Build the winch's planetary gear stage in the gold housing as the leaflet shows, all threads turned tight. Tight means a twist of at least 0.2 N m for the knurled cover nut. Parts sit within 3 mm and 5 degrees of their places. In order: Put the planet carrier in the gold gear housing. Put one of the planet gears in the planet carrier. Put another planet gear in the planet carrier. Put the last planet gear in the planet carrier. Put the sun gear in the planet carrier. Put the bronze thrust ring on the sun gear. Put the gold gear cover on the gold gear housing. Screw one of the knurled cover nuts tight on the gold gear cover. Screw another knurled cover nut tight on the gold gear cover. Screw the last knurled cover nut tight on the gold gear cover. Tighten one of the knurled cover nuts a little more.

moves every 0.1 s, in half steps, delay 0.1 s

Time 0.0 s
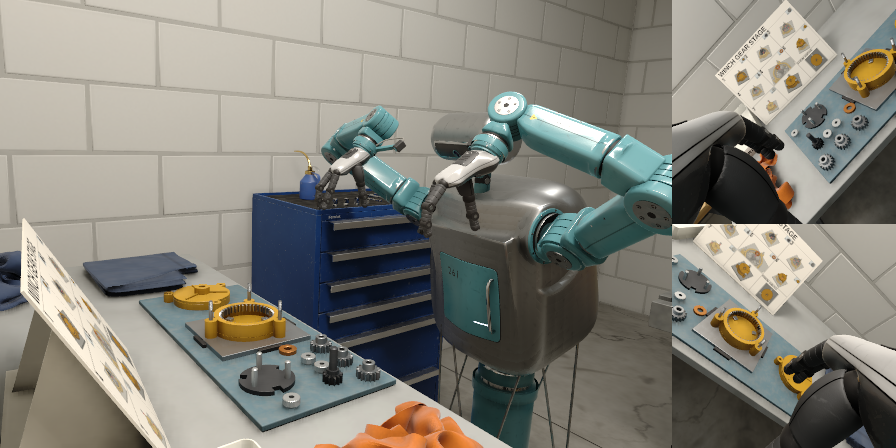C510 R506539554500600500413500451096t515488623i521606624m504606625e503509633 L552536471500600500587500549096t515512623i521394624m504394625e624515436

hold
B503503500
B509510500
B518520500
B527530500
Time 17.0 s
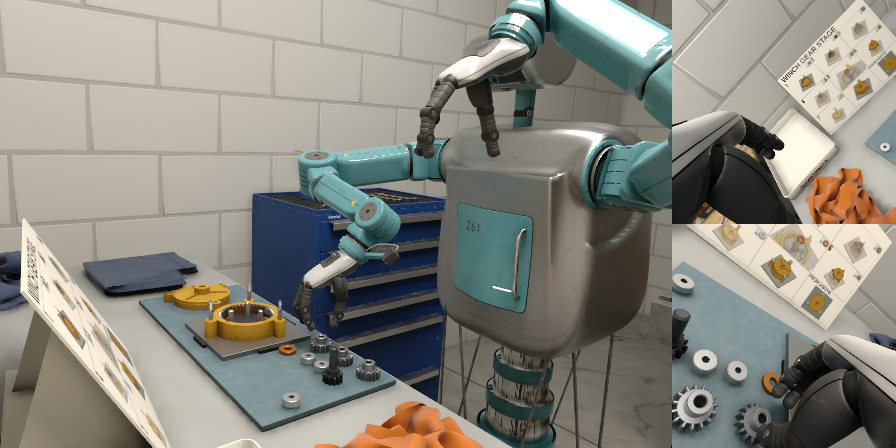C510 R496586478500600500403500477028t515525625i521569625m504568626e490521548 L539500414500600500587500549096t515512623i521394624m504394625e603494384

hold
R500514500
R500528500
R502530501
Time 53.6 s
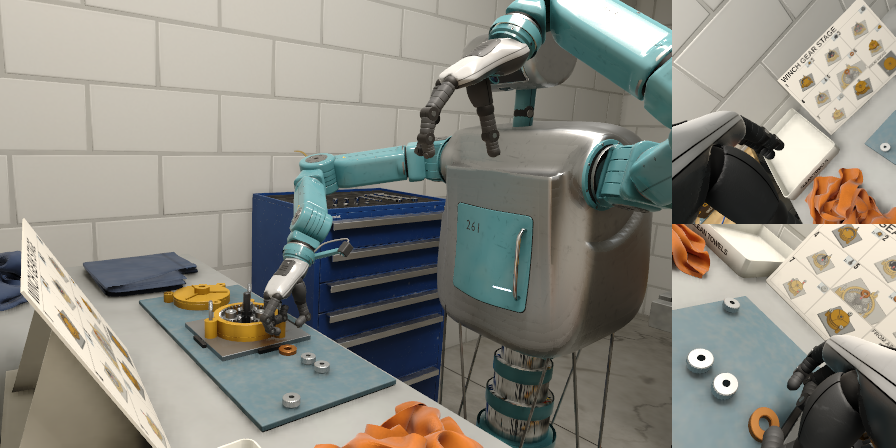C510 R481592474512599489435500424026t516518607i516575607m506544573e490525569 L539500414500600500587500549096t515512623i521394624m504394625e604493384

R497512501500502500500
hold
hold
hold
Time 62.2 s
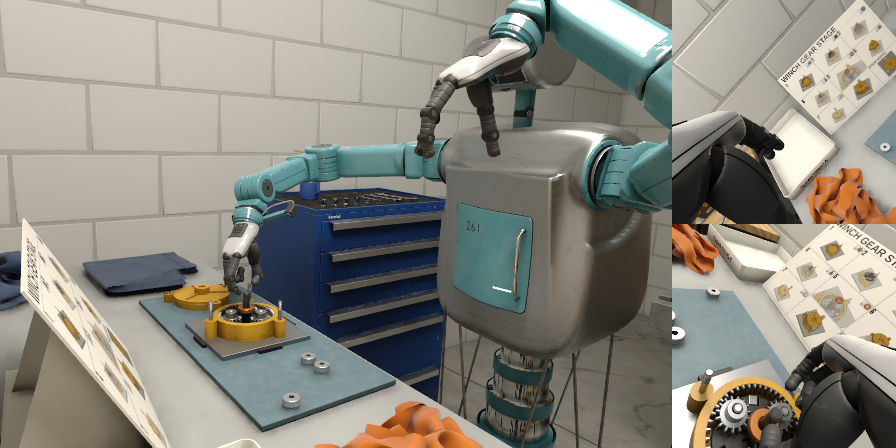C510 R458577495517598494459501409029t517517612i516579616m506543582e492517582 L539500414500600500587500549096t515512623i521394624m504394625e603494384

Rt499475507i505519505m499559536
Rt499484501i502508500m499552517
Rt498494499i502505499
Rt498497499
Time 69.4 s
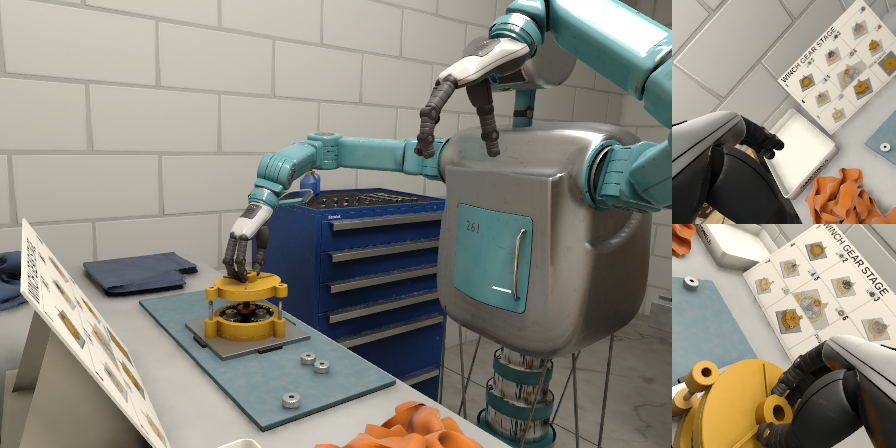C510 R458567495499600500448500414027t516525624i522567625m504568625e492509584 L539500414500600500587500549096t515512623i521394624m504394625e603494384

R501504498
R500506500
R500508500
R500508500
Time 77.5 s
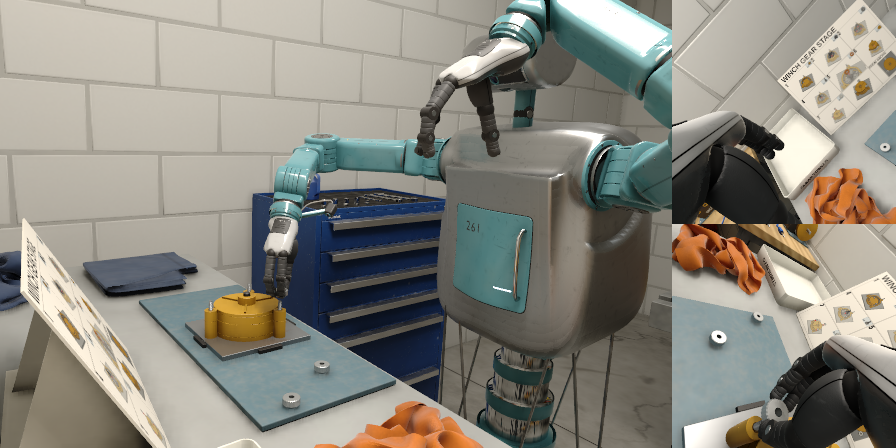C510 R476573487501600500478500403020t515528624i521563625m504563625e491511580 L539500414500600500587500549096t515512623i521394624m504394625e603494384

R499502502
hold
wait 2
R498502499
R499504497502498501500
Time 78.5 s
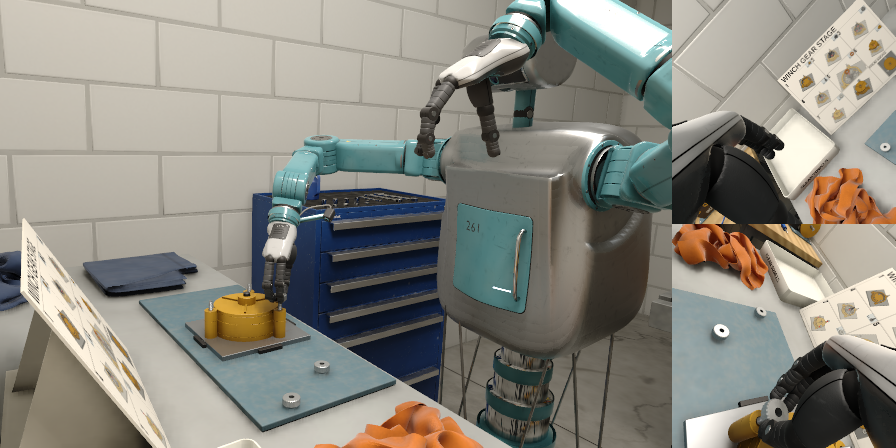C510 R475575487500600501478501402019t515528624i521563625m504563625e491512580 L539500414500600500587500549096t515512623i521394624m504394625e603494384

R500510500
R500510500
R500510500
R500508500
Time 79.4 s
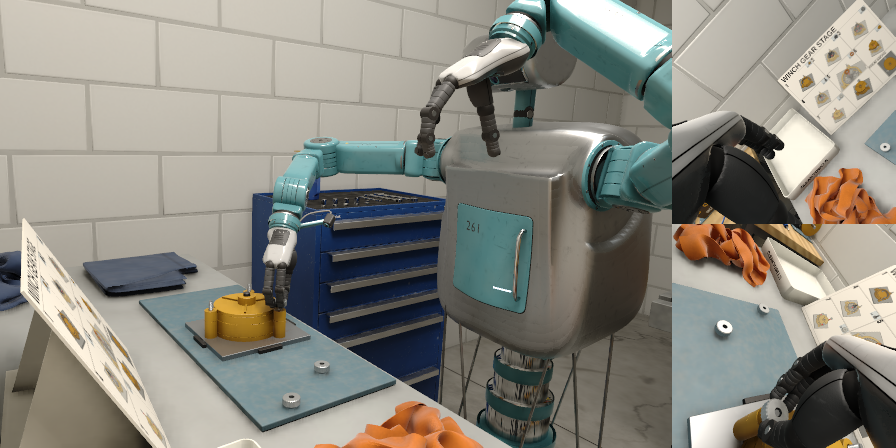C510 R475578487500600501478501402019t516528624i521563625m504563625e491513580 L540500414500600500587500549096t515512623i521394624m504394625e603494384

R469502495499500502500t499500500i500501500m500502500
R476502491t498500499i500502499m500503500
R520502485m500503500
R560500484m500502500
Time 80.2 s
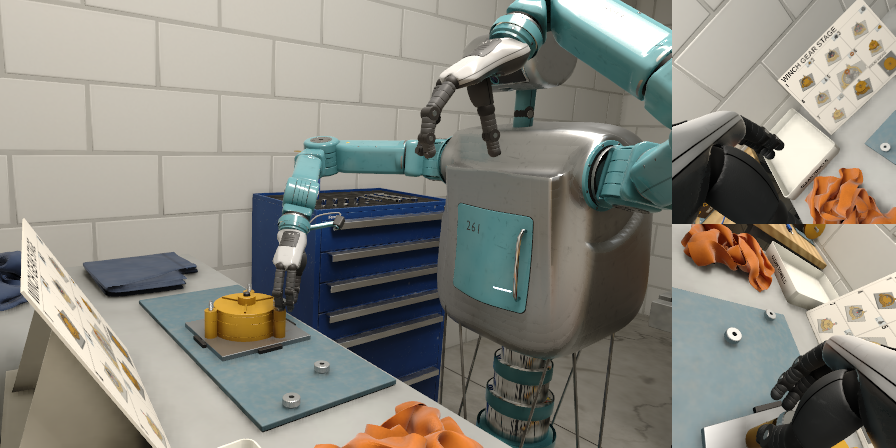C510 R480579487499600500478500402026t515525624i522565625m504566625e491513581 L540500414500600500587500549096t515512623i521394624m504394625e603494384

R434504500
R470504475i498495499m500497499
R526500463
R563498474
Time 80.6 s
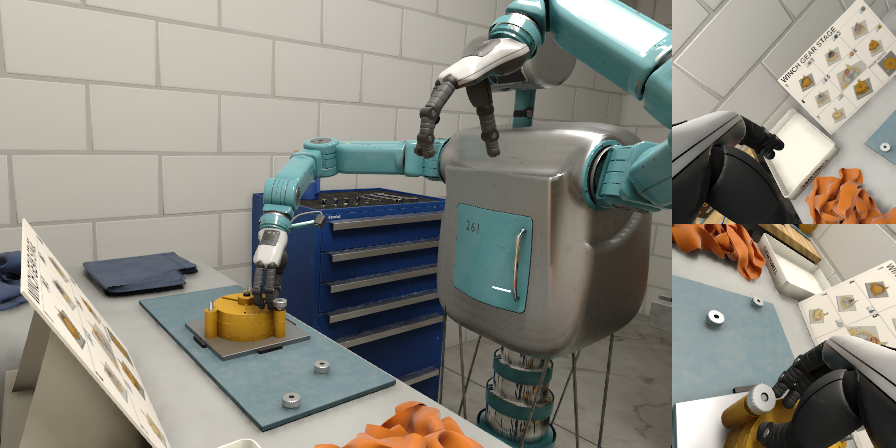C510 R471579487500600500478500402026t516526624i522567625m504568625e491513579 L539500414500600500587500549096t515512623i521394624m504394625e603494384

R563498503
R534498527t505507500i500500501e507492528
R474502537
R432502528t500501500
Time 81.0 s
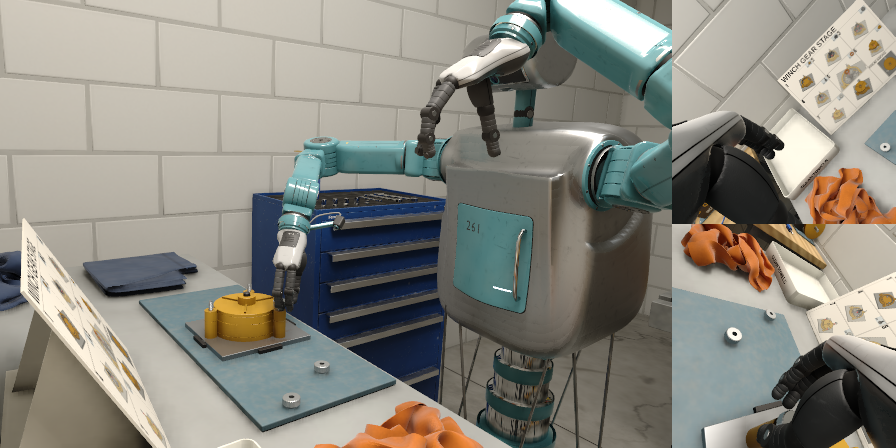C510 R480579487499600500478500402026t515526624i521567625m504567625e491513580 L540500414500600500587500549096t515512623i521394624m504394625e603494384

R434502500m499495499
R470502475i499495499
R526502463i500497499
R563500474i500500499
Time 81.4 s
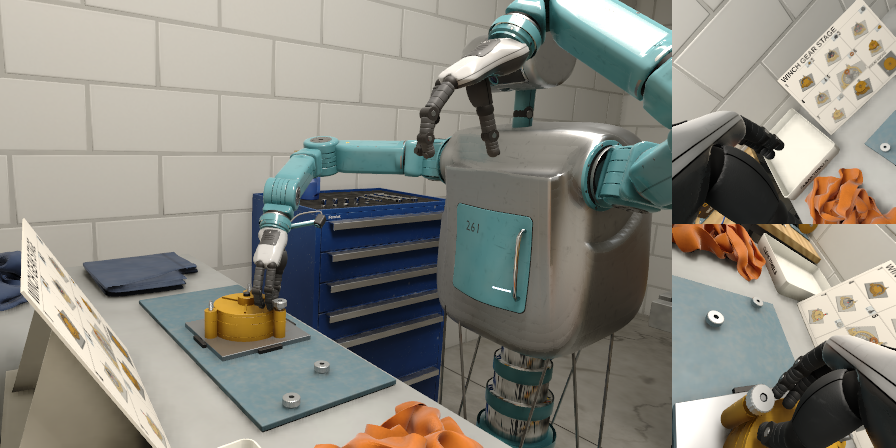C510 R470579487500600500478500402025t515527624i521567626m504567625e491513579 L539500414500600500587500549096t515512623i521394624m504394625e603494384

R563500503
R534500527t507507499i500501500
R476502537t502503499e508494530
R432500528t500501500e503494512
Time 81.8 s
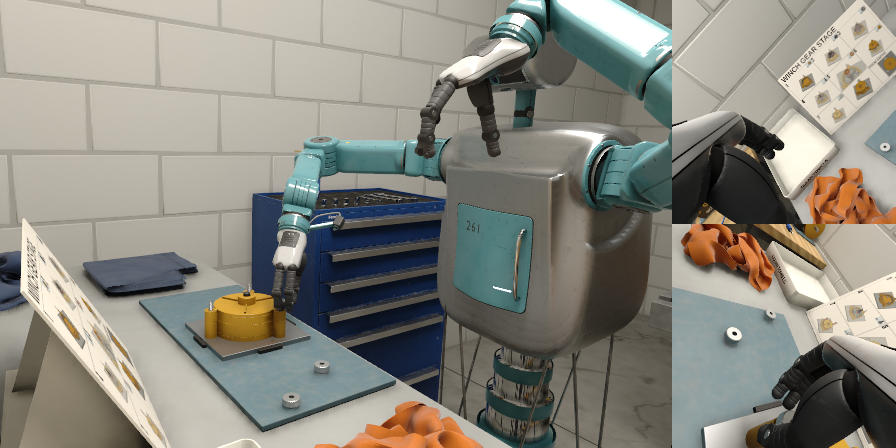C510 R480579488500600500479500402027t516526624i521567625m504570626e492512582 L540500414500600500587500549096t515512623i521394624m504394625e604494384

R434502500e496498485
R468502474i499495499e492500470
R526500463i500496500e493498472
R563500474i500499500e497496488
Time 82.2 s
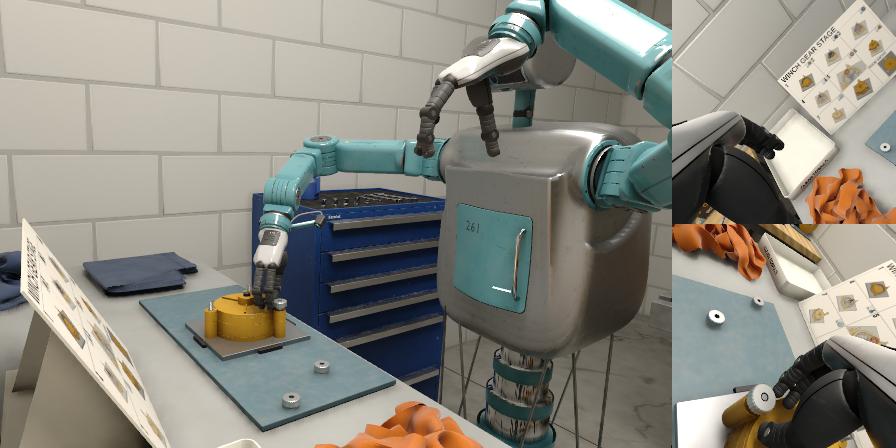C510 R471579488500600500478500402026t515527624i521568625m504567625e491512579 L539500414500600500587500549096t515512623i521394624m504394625e603494384

R563498503t503501500
R534498527t506507500
R474502537t502503500
R430502527t500501500
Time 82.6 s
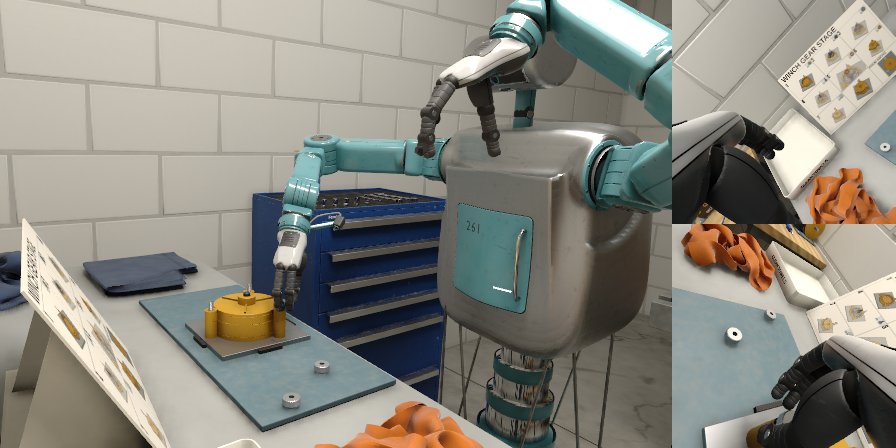C510 R481579487499600500478500402026t515526625i521567625m504567625e491512580 L540500414500600500587500549096t515512623i521394624m504394625e603494384

R434502500
R468502474
R526500463
R563500474e497490488
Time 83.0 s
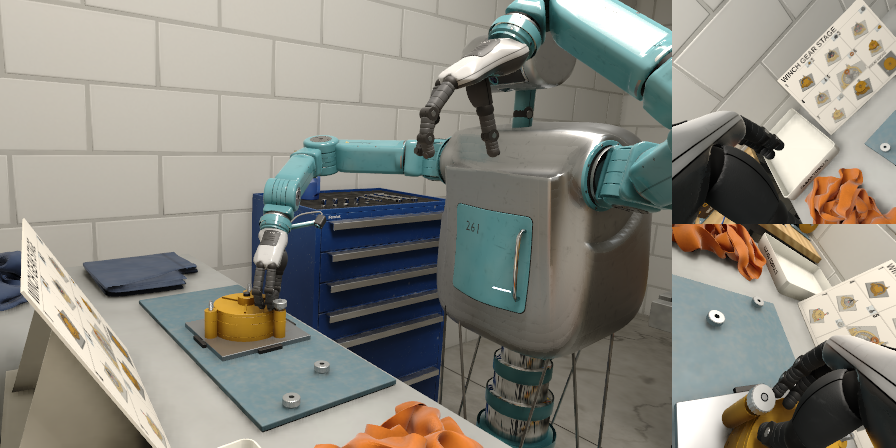C510 R470579487500600500478500402026t515527625i521568625m504567625e491512579 L539500414500600500587500549096t515512623i521394624m504394625e603494384

R563500503t503501500
R534498527t507507499
R474500537t503503499
R432502528t501501500
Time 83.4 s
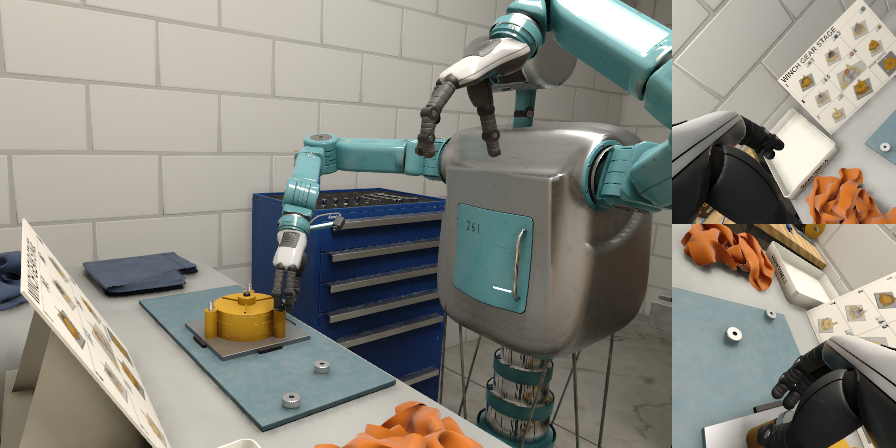C510 R481579487499600500478500402027t515526625i521567625m504567625e491511580 L540500414500600500587500549096t515512623i521394624m504394625e603494384

R434504500
R470504475t499499500
R526500463
R563498474e497490488
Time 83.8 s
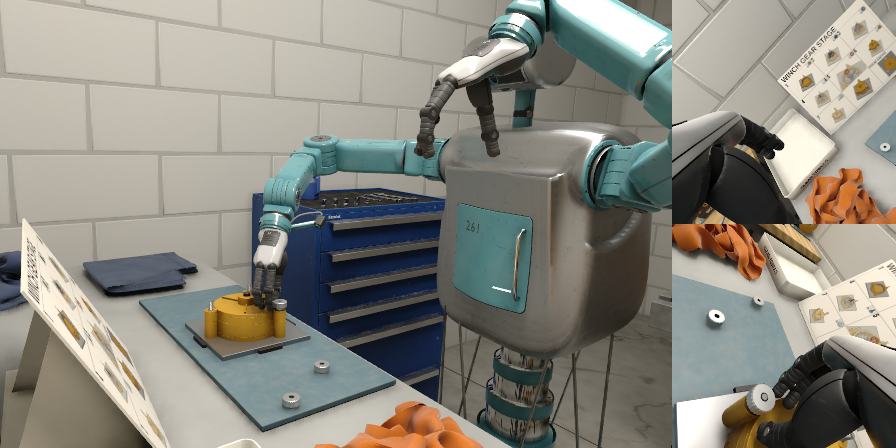C510 R471579486500600500478500402026t515526624i521568625m504567625e490512577 L539500414500600500587500549096t515512623i521394624m504394625e603494384

R563498503t503502500e502490510
R532498526t506507500e507494528
R474502537t502503500
R430500527t500501500
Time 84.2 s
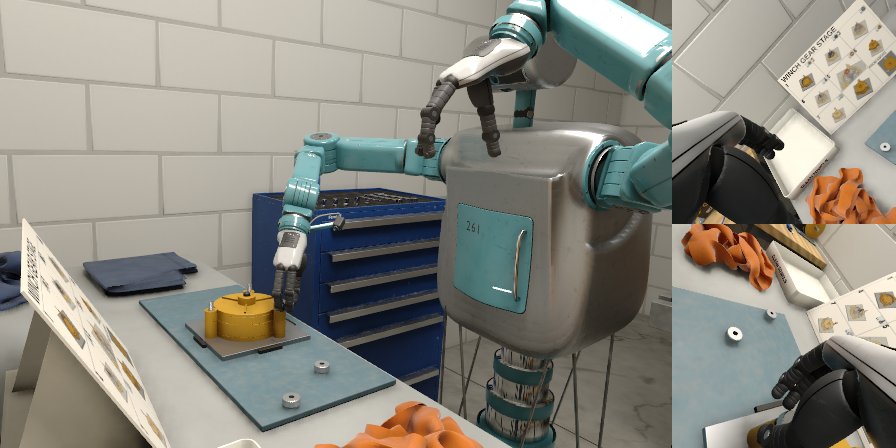C510 R481579487500600500478500402027t515526624i521567625m504567625e491510580 L540500414500600500587500549096t515512623i521394624m504394625e603494384

R434502500
R470504475
R526502463
R563500474
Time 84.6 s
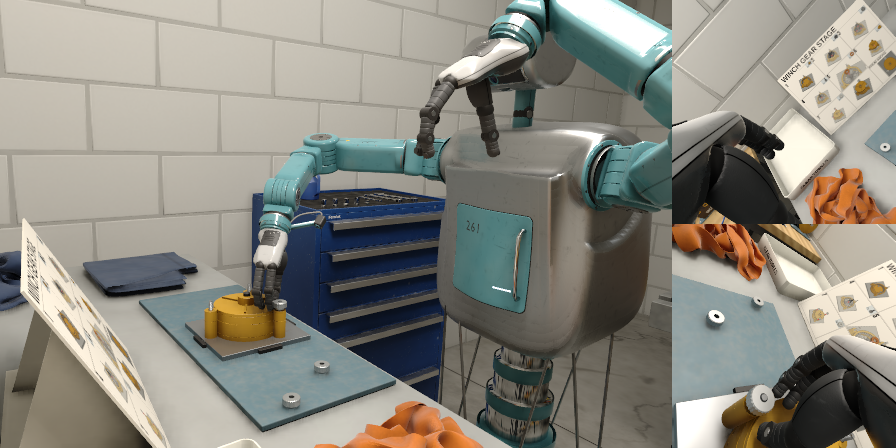C510 R471579486500600500478500402026t515526624i521568625m504567625e490511577 L539500414500600500587500549096t515512623i521394624m504394625e603494384

R563498503
R534498527t507507499e507494528
R474500537t502503500e508492530
R435502527
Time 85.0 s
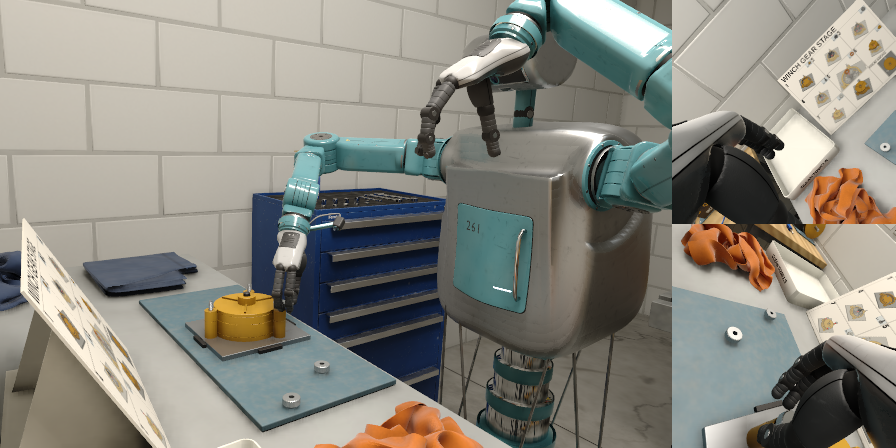C510 R481579487499600500478500402026t515526624i521567625m504567625e491510580 L540500414500600500587500549096t515512623i521394624m504394625e603494384

R455504506t499500500
R502506486
R519504482i499494499
hold
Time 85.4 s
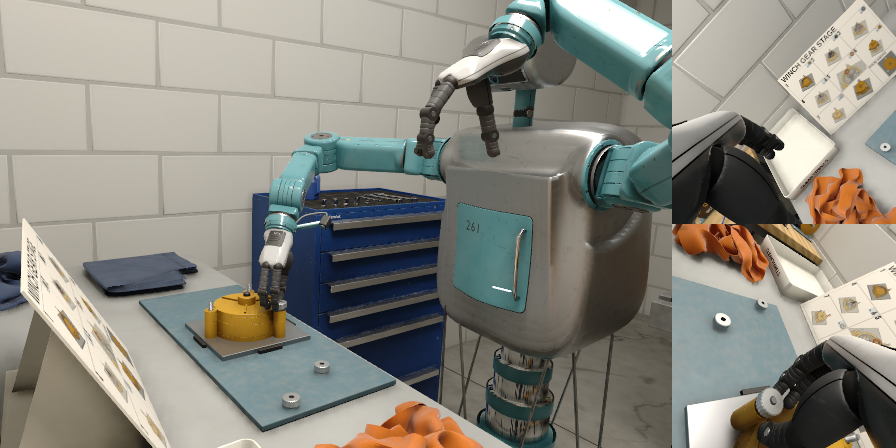C510 R474580488500600500478500402027t515527624i521570626m504567625e491510580 L539500414500600500587500549096t515512623i521394624m504394625e603494384

R501500498i500499500
Ri500501500
hold
R488498497
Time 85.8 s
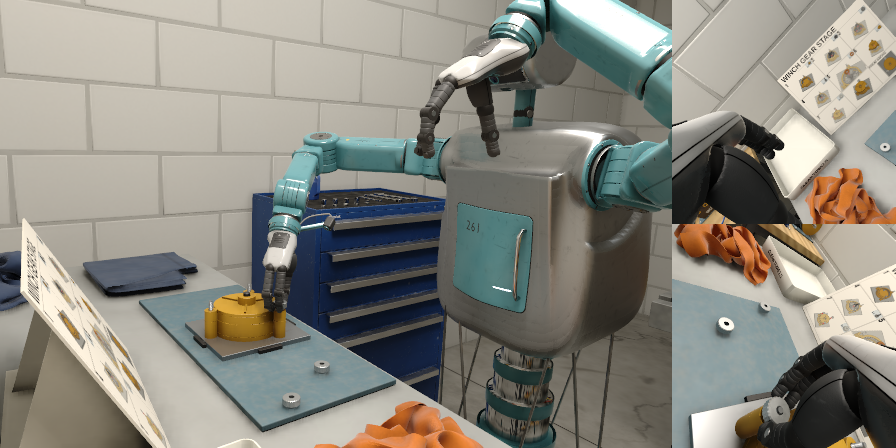C510 R475580487500600500478500402025t515526624i521567625m504567625e491510579 L539500414500600500587500549096t515512623i521394624m504394625e603493384

R468498492
R484498486
R533498480t500501500
R561498493e500490500
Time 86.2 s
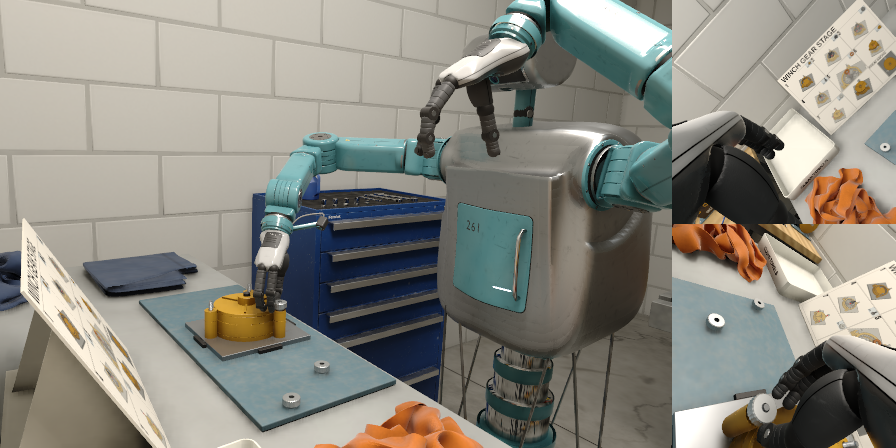C510 R472580486500600500478500402028t514524625i521567625m504567625e490511577 L539500414500600500587500549096t515512623i521394624m504394625e603493384

R554498516t506506500e505490522
R505500533t504506499
R448502536t501502500
R429502515
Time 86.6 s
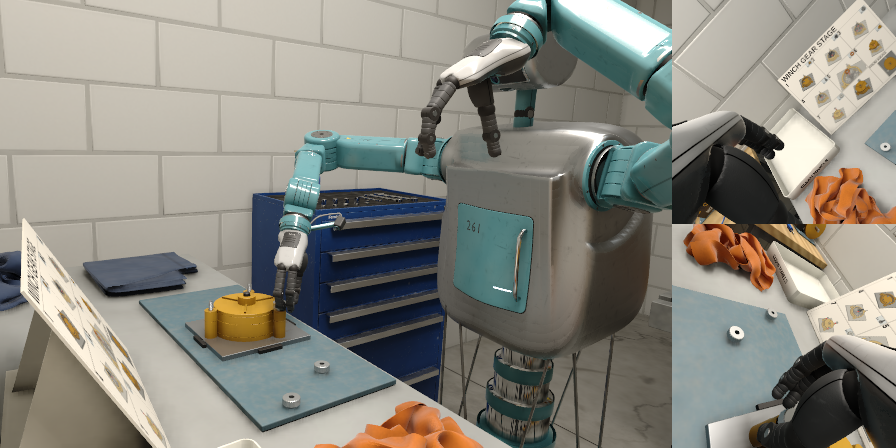C510 R480579488499600500479500402027t515526624i521567625m504569626e491509580 L540500414500600500587500549096t515512623i521394624m504394625e604494384

R449502485t500499500
R498502466i500494500
R551500466i500498500
R567500489e500490500
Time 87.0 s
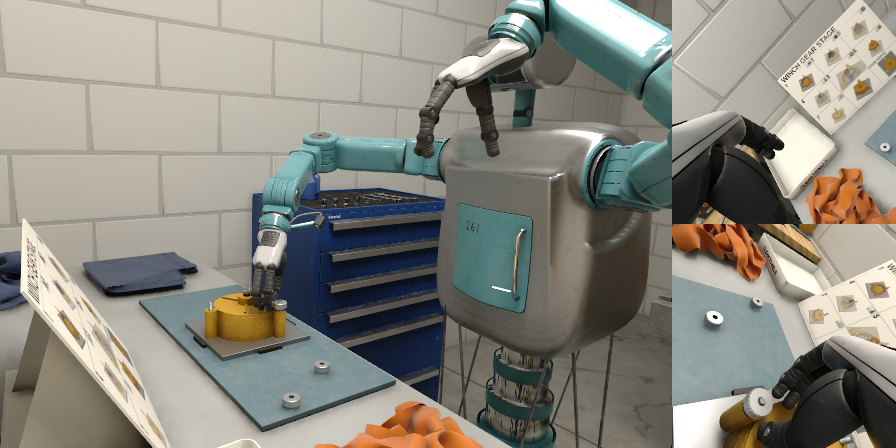C510 R471579486500600500478500402026t515526624i521568625m504567625e490510577 L539500414500600500587500549096t515512623i521394624m504394625e603494384

R554500516t505505500i500501500e505492522
R502500534t503505500i500501500e508496535
R446500535t501502500e506500525
R429500515
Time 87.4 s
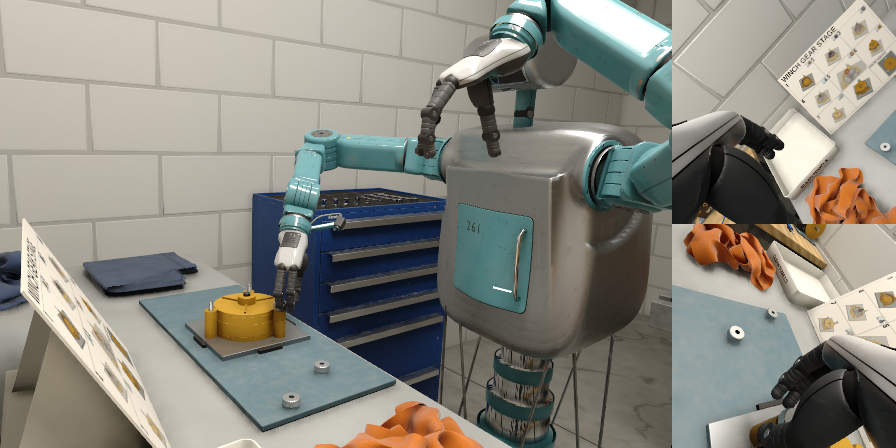C510 R480579488500600500479500402027t515526625i521567626m504569626e491509580 L540500414500600500587500549096t515512623i521394624m504394625e603494384

R449502485
R498502466i499494499
R549500465t500499500i500498500
R565500488
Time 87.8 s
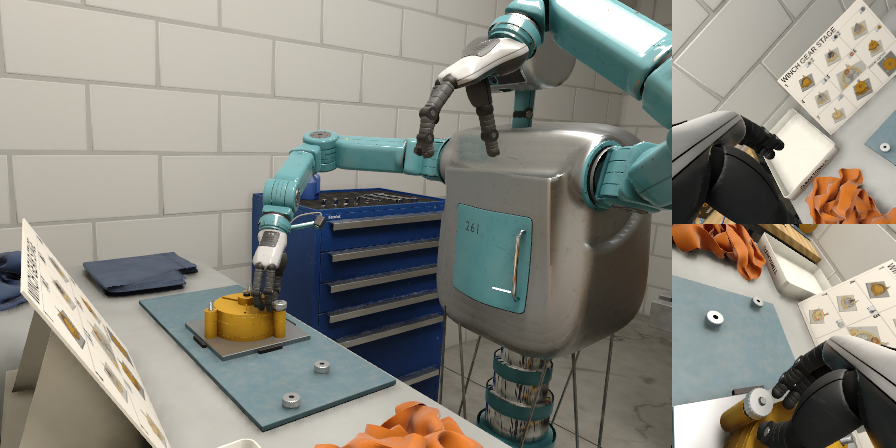C510 R471580486500600500478500402026t515527625i521568625m504567625e490509577 L539500414500600500587500549096t515512623i521394624m504394625e603494384

R554498516t505505499e506492525
R504500535t503505499e508492530
R448500536
R429502515
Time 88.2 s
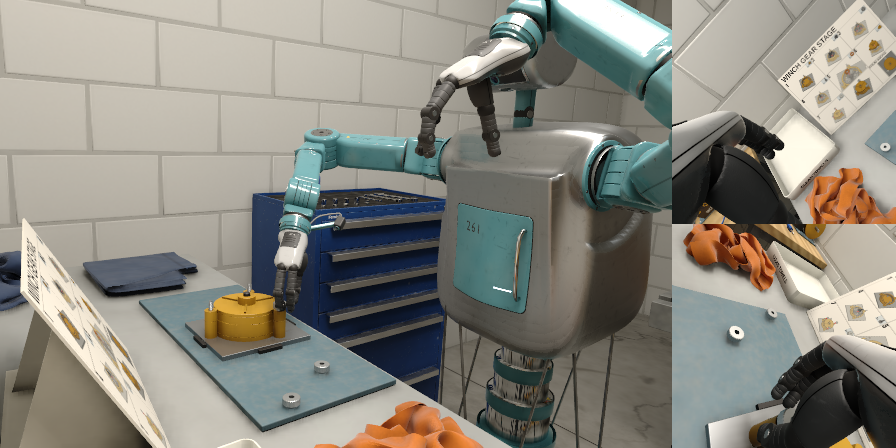C510 R480579488499600500479500402027t515526624i521567626m504569626e491508580 L540500414500600500587500549096t515512623i521394624m504394625e603494384

R448502484
R495502467
R549500465
R567500489
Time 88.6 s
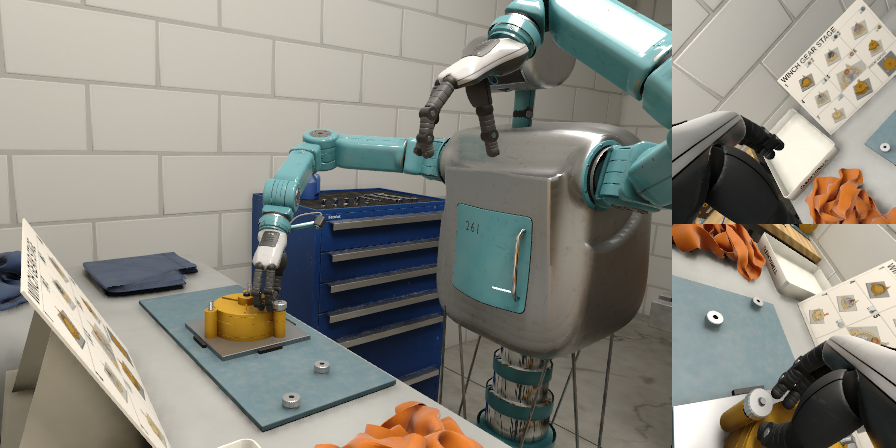C510 R471579486500600500478500402026t515526624i521567626m504567625e490508577 L539500414500600500587500549096t515512623i521394624m504394625e603494384

R557498515t506504500
R505498533t504505500e508492530
R446500535t501501500
R427502515
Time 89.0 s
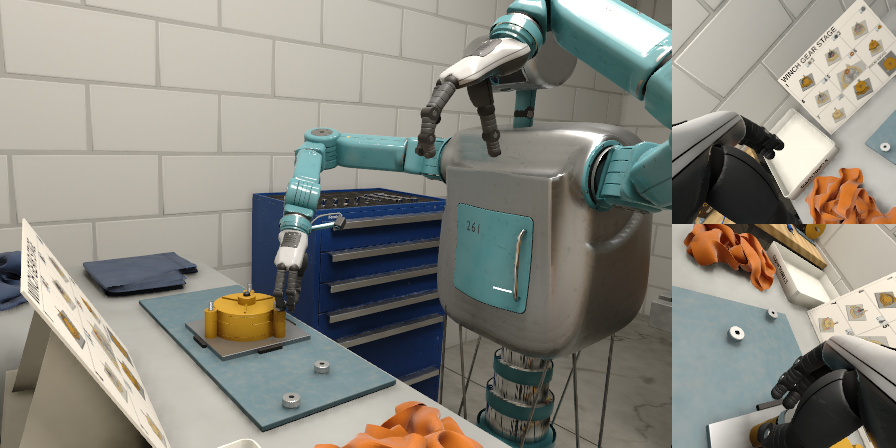C510 R480579488500600500479500402027t515526624i521567626m504569626e491507580 L540500414500600500587500549096t515512623i521394624m504394625e603494384

R449504487
R497502468
R549500465
R565500488
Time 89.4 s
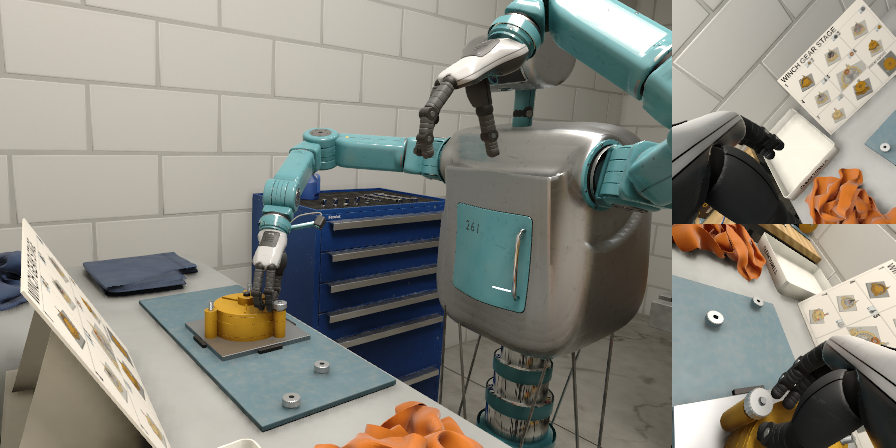C510 R471579487500600500478500402026t515526624i521567626m504567625e490508576 L539500414500600500587500549096t515512623i521394624m504394625e603494384

R554498516e505492522
R504498535t503505500e508492535
R446500535t501502500
R427502515
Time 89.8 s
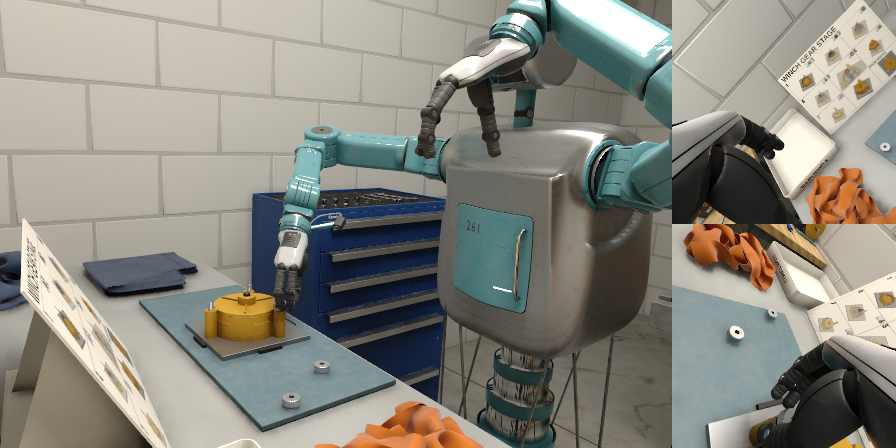C510 R479579488500600500479500402028t515526624i521567626m505572626e491506580 L540500414500600500587500549096t515512623i521394624m504394625e604494384

R448502484
R498502466
R549500465t500499500
R565500488
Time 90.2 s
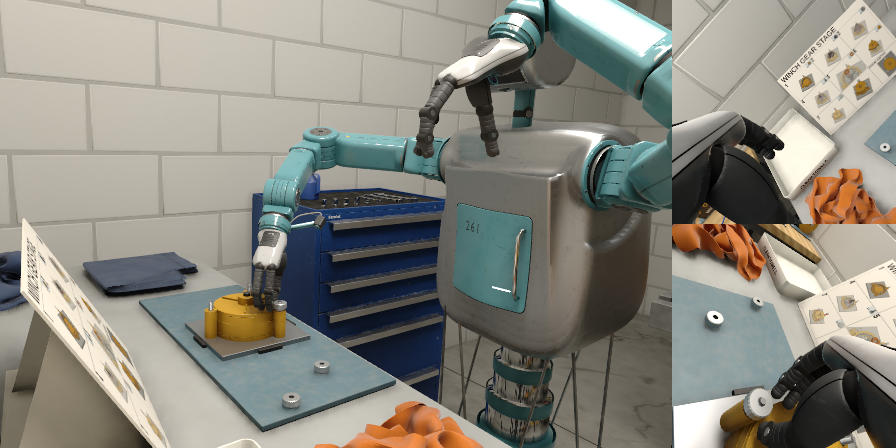C510 R472580486500600501478501402028t513524625i521567626m504567625e490507575 L539500414500600500587500549096t515512623i521394624m504394625e603494384

R554498516t505505500e505490522
R504500535t503506499e508492535
R446500535t501502500e506498525
R440502516e501502503
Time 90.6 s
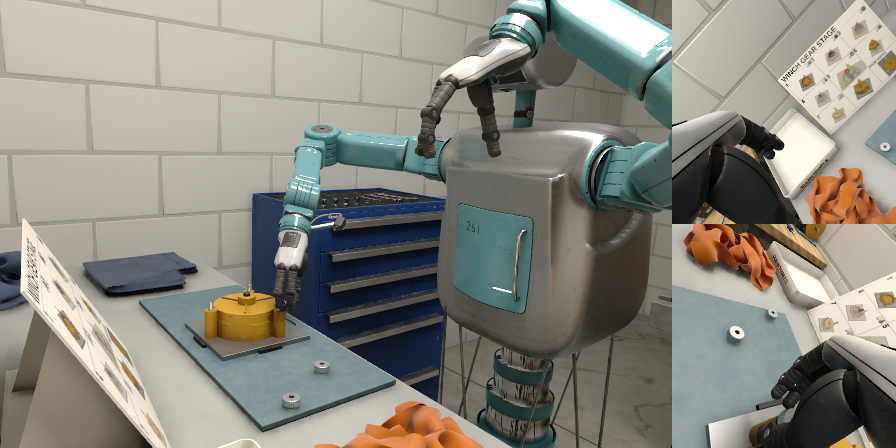C510 R480579488500600500479500402027t515526624i521567626m504569626e491506579 L540500414500600500587500549096t515512623i521394624m504394625e603494384

R481504493e497500488
R515504483e496494480
R517502488i499495499e497498488
hold
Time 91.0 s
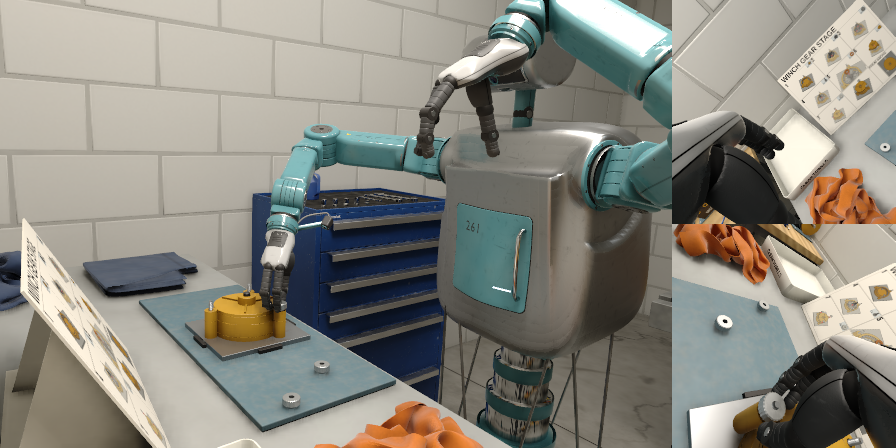C510 R475580488500600500478500402026t515527625i521568626m504567625e491505577 L539500414500600500587500549096t515512623i521394624m504394625e603494384

Ri500500499
Ri500501500
R496500498
R478498494
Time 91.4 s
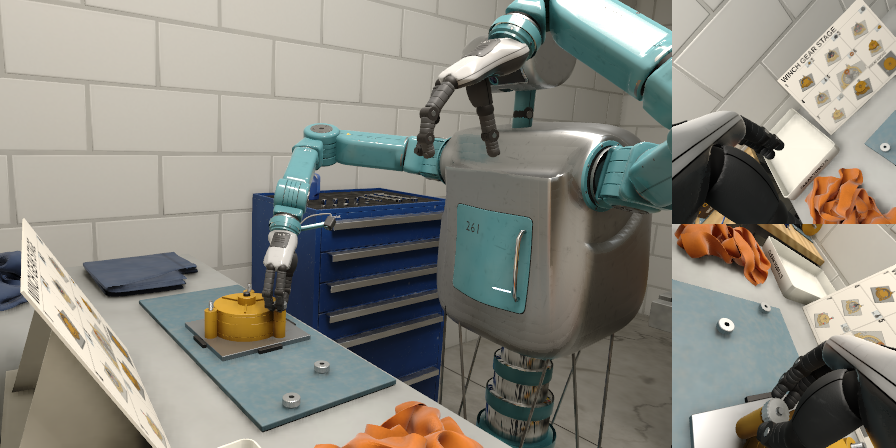C510 R476580487500600500478500402025t515526625i521567625m504567625e491505577 L539500414500600500587500549096t515512623i521394624m504394625e603494384

R467498489
R504500482t499501500
R552500482t499502499
R562498504
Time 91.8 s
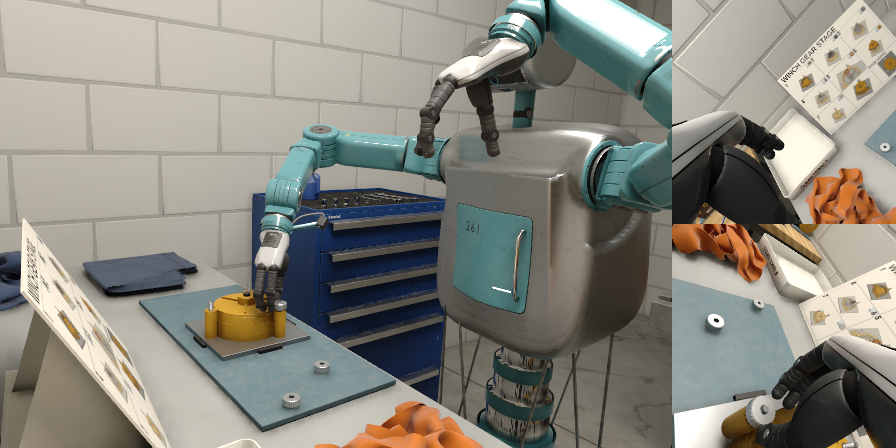C510 R473580486500600501478500402029t513523625i521567625m504567625e490506575 L539500414500600500587500549096t515512623i521394624m504394625e603494384

R537498526t507508499e507492528
R476500537t503503500
R432500528t501500500
R434504500
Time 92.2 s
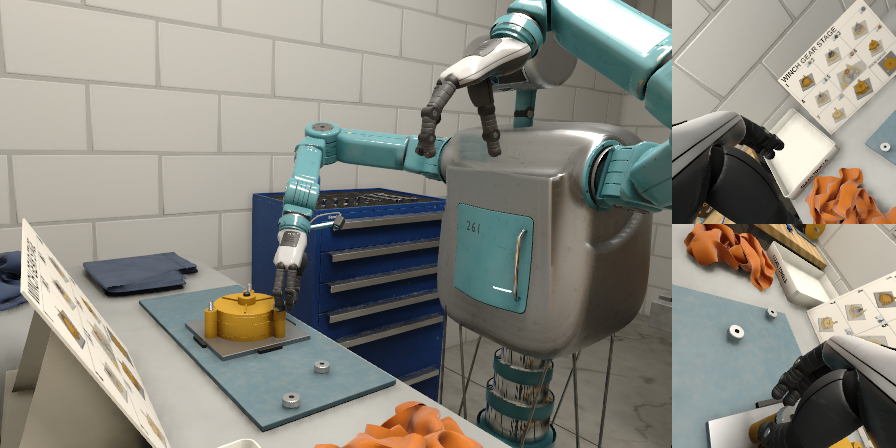C510 R479579488500600500479500402027t515527624i521567625m504572626e491504579 L540500414500600500587500549096t515512623i521394624m504394625e604494384

R468504474m500496499
R526500463i500497499m500499500
R563498474i500499500
R563498503m500501500e503488508
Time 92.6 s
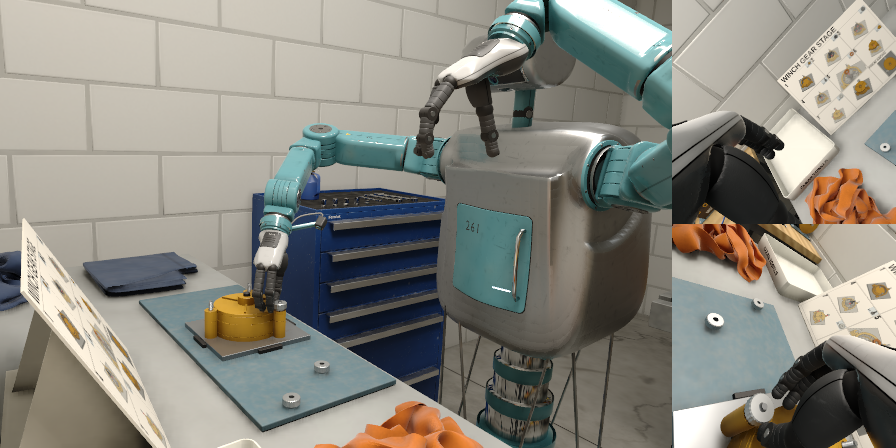C510 R472580486500600501478500402028t513524624i521567625m504567625e490505575 L539500414500600500587500549096t515512623i521394624m504394625e603494384

R534498527t506507500e507490528
R474500537t502503500
R432502528t500501500
R434502500m500495499
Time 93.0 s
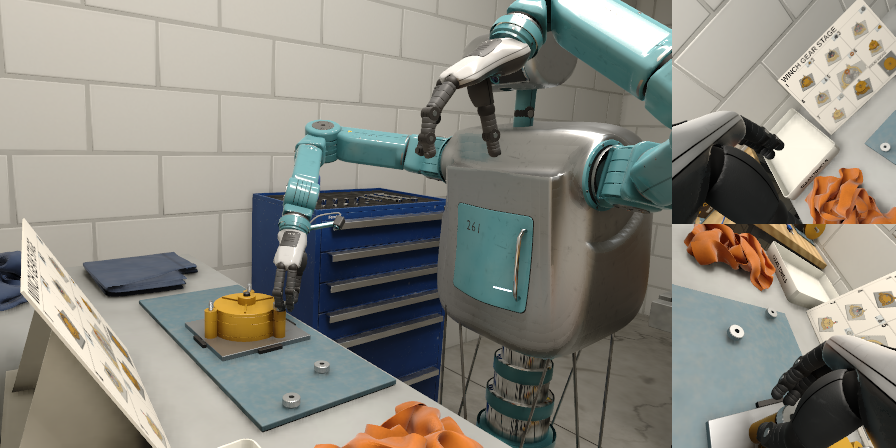C510 R479579488500600500479500402028t516526624i521567626m504572626e491503578 L540500414500600500587500549096t515512623i521394624m504394625e604493384

R468502474m500496499
R526500463
R563500474
R563498503e503488508
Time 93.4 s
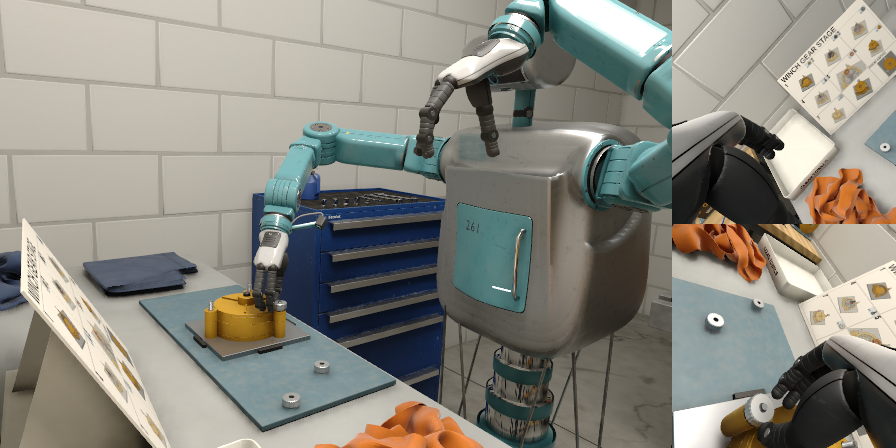C510 R472580486500600501478501402028t512524624i521567626m504567625e490504575 L539500414500600500587500549096t515512623i521394624m504394625e603494384

R534498527t506506500e507490532
R474500537
R435502527
R453504507
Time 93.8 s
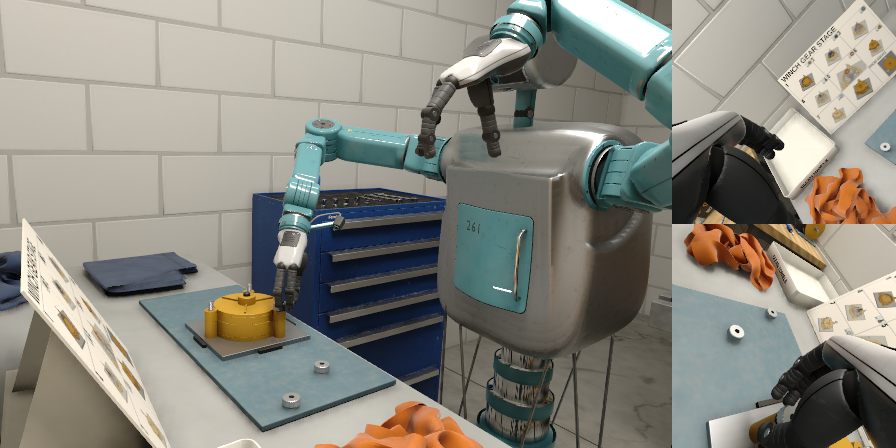C510 R479579488500600500479500402028t515526625i521567626m505572626e491502578 L540500414500600500587500549096t515512623i521394624m504394625e604494384

R500504487
R519502482i499494499
Ri500496499
Ri500499500
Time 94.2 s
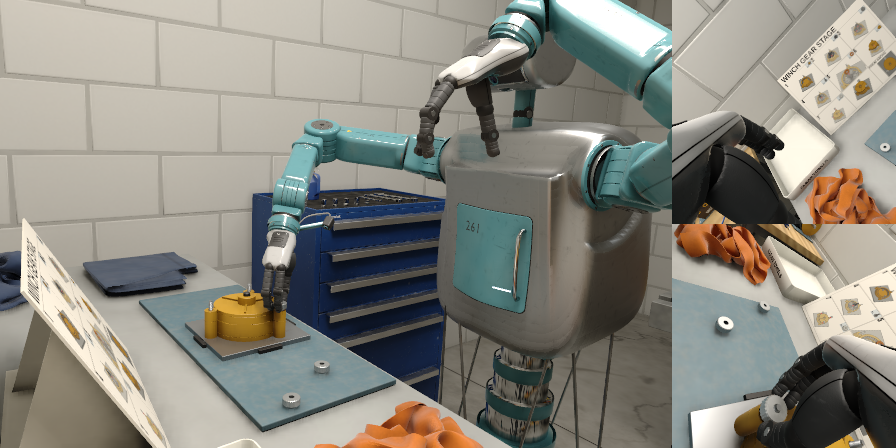C510 R475580488500600500478500402025t516527625i521568626m504567625e491503576 L539500414500600500587500549096t515512623i521394624m504394625e603494384

hold
Ri500501500
Rt500506500i500494500m500496500
hold
